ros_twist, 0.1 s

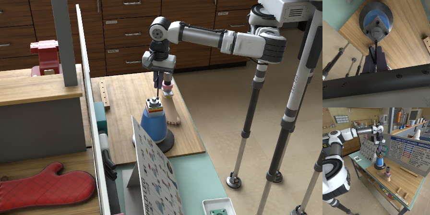R 720 169 1072, 1 -1 -100, 89 -45 1, 4. Base. Camera 988 1281 1865, -19 -76 -62, -97 23 3

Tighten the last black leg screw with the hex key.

twist: {linear: {x: 0.000, y: 0.000, z: -0.006}, angular: {x: -0.03, y: 0.01, z: 2.08}}
gripper: {position: 0.000}
cmd_vel: {linear: {x: 0.000, y: 0.000}, angular: {z: 0.00}}
